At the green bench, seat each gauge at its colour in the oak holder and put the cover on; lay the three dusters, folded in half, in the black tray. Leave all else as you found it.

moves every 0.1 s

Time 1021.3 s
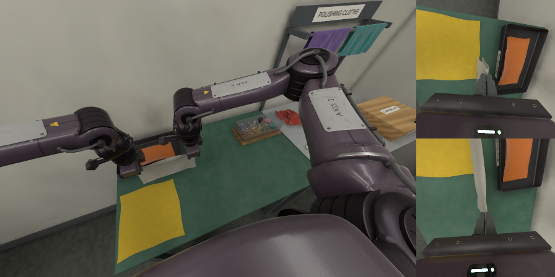C548 R475630342492597521466477591002e550539330 L426630323492597521466477591002e385534259

R472497509503500501500e472499500 L472498509
R472497510503500501500 L471497509503499501500
R472497511504500502500 L472497510503499501500
R473498512504500502500 L473498511503500502500
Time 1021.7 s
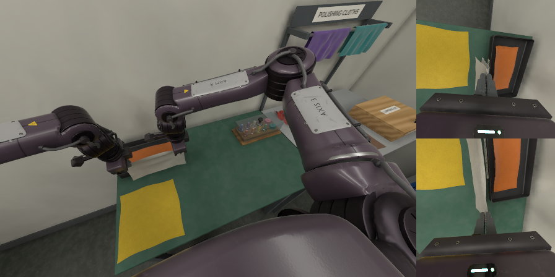C548 R462629347490596525466473590002e539538330 L414629328490596525465473590002e381535254

R475498513503500501500 L474498513503500502500
R477498516503500501500 L476498516503500501500
R478498519503500501500 L478498518503500501500
R481499521503500501500 L480499521503500501500
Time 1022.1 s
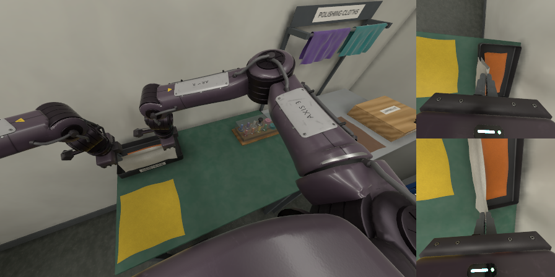C548 R451629354489595529466469589002e529540328 L403629336489595529466469589002e380536253

R483499523503500502500 L483499524503500501500
R486499525503500502500 L486499525503499502500
R489499527503500501500 L488499526503499502500e511502517
R490499527503499501500 L489499527503500501500
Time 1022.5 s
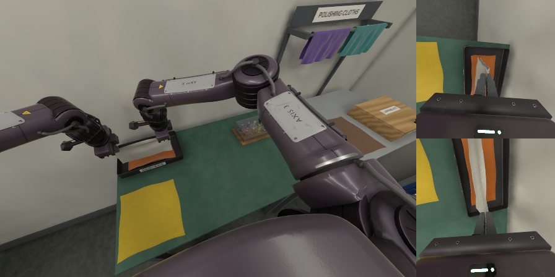C549 R444629366488594533467465588002e522542327 L395629347487594533466465587002e383537257

R490499527503499501500 L490499527503500501500
R490500527502500501500 L490500526
R490500528502500501500 L490499527502500501500
R491501526503500501500 L491501526503500501500
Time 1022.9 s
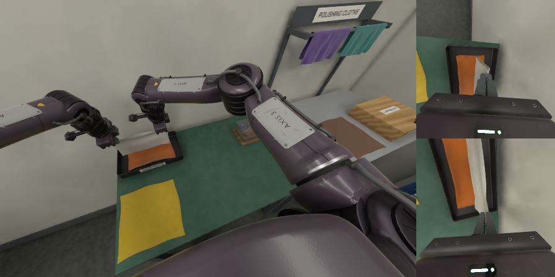C549 R439629378486593535466462586002e514545324 L390629360487593535467462586002e388540265

R492503524 L491503524
R494507520502500501500 L493507520502500501500
R495510517502500501500 L494510516
R497513512 L496512512502500501500
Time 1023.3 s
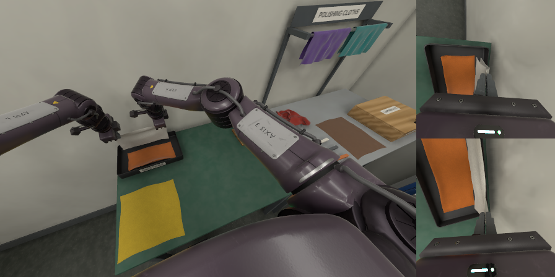C549 R435633388486592537467460585002e505552319 L387633369486592538467460585002e394545271

R499513508502500501500 L498513508
R500513504 L499513504
R502511502e483519485 L500511503
R502508499 L500509501501499501500
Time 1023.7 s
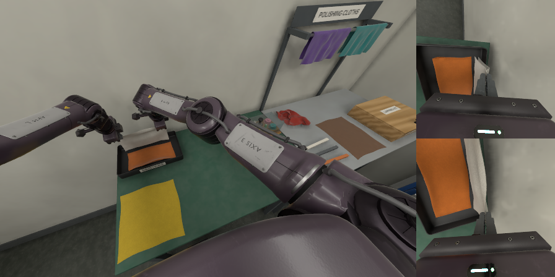C549 R433639392485591539467459585002e497559313 L385639373486591539467459585002e397550274

R503506498 L501507500
hold
R505500497501500500500
hold
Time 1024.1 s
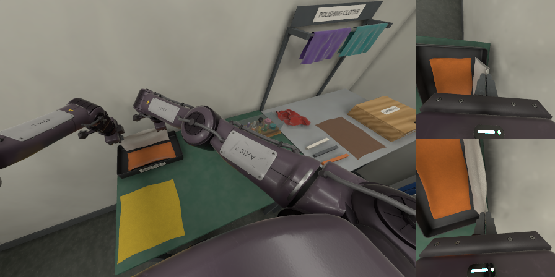C549 R433641393485591539467458585002e495562310 L385641373485591539467458584002e397551274

hold
hold
hold
hold
L502499498
